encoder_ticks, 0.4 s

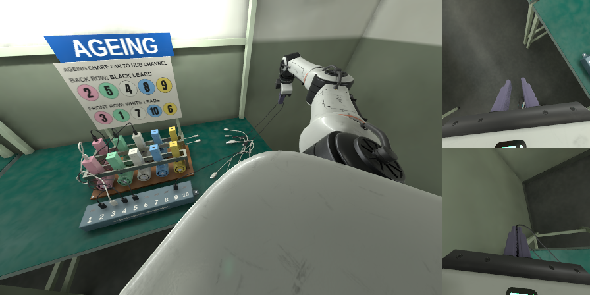R joints 112 89 -112 32 -104 64 -78, 241 -939 189, 6 -49 -87, -39 79 -48, 2. L joints 116 77 -91 126 94 -102 73, 385 354 285, 24 11 -97, 42 -91 0, 28. Torso joints 384. Base. Head -59 42. Camera 114 -72 560, 39 -63 -67, -85 -52 0
3322,3059,775,2416,866,2775,1164,2,3365,2923,1010,3481,3120,891,2881,28,384,0,0,2048,1380,2527

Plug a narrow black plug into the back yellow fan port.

3295,3073,765,2407,875,2689,1163,0,3365,2922,1010,3480,3119,891,2881,28,384,0,0,2048,1381,2527
